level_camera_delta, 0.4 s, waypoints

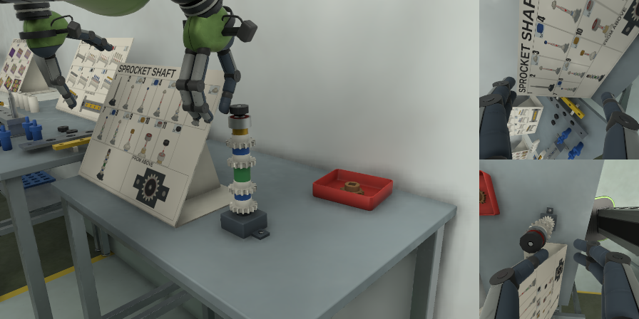R -45 126 640, 0 100 0, -57 0 -82, 38, tips 0 -25 144, 12 30 147, -12 29 146. L -324 87 880, 34 72 60, -35 69 -63, 126, tips 0 75 145, 12 -74 147, -12 -74 147. Base. Camera 350, -1 32 95, 100 4 0

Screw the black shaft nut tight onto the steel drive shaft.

R537501519500489500507t500492501i500500500m500500500 L500500501 B500500500
